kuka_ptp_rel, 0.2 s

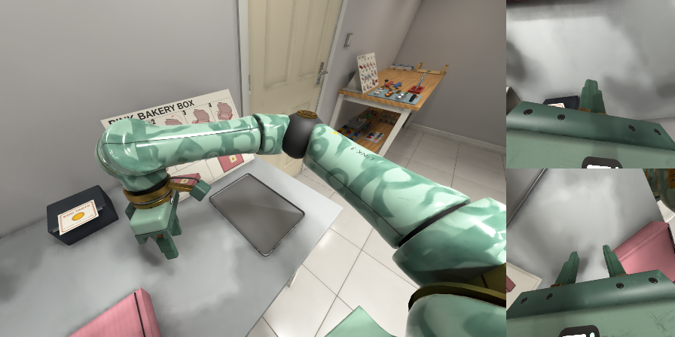R joints 102 10 -84 98 137 -115 51, 420 27 109, -16 4 -99, -96 24 16, 44. L joints -34 128 39 105 136 -85 57, 500 328 122, 0 0 -100, 9 100 0, 0. Torso joints 231. Base. Head -28 40. Camera 190 -40 453, 68 -36 -64, -47 -88 0

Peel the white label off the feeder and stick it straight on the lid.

R: PTP_REL {A1 -0.05, A2 0.01, A3 0.01, A4 -0.09, A5 -0.01, A6 -0.02, A7 -0.10}
L: PTP_REL {A1 -0.10, A2 0.10, A3 0.03, A4 -0.13, A5 0.04, A6 0.02, A7 -0.05}
L: GRIP(0.4)
SET_base({forward 2.9, left 0.0, turn_left -0.49})
